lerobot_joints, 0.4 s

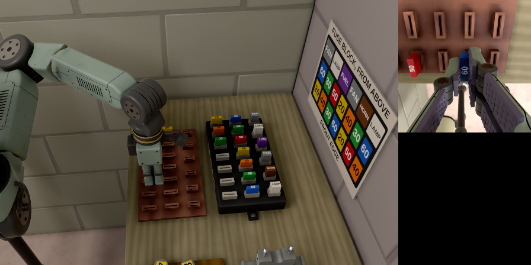R joints -93 106 71 131 65 93 -41, 530 132 85, 0 -1 -100, 1 -100 1, 8. Torso joints 585. Base. Camera 587 -424 823, 7 68 -73, 100 -9 1
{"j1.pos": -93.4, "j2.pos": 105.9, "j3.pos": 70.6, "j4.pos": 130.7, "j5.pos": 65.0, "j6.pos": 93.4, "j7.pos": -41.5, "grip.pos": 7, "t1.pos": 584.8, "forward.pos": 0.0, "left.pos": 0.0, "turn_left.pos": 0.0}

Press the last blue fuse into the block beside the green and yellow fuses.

{"j1.pos": -83.5, "j2.pos": 107.6, "j3.pos": 75.4, "j4.pos": 112.5, "j5.pos": 67.8, "j6.pos": 96.0, "j7.pos": -33.0, "grip.pos": 0, "t1.pos": 584.7, "forward.pos": 0.0, "left.pos": 0.0, "turn_left.pos": 0.0}
